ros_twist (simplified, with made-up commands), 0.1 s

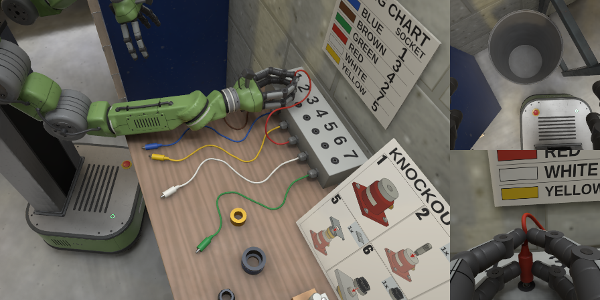R 756 -48 104, 90 44 3, 44 -90 -3, 0, tips 19 -6 147, 18 9 147, -18 13 146, -18 -11 146. L 327 188 8, 34 -1 -94, -6 -100 -1, 126, tips 18 74 147, 18 -74 147, -18 -74 147, -18 74 147. Camera 633 -720 777, -3 56 -83, 100 8 2

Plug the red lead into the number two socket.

right_twist: {linear: {x: 0.000, y: 0.003, z: -0.059}, angular: {x: 0.00, y: 0.00, z: 0.00}}
right_gripper: {position: 0.000}
right_thumb: {thumb_x: 0.000, thumb_y: 0.000, thumb_z: 0.000}
right_index: {index_x: 0.000, index_y: 0.000, index_z: 0.000}
right_middle: {middle_x: 0.000, middle_y: 0.000, middle_z: 0.000}
right_ring: {ring_x: 0.000, ring_y: 0.000, ring_z: 0.000}
left_twist: {linear: {x: 0.000, y: 0.000, z: 0.000}, angular: {x: 0.00, y: 0.00, z: 0.00}}
left_gripper: {position: 0.126}
left_thumb: {thumb_x: 0.000, thumb_y: 0.000, thumb_z: 0.000}
left_index: {index_x: 0.000, index_y: 0.000, index_z: 0.000}
left_middle: {middle_x: 0.000, middle_y: 0.000, middle_z: 0.000}
left_ring: {ring_x: 0.000, ring_y: 0.000, ring_z: 0.000}
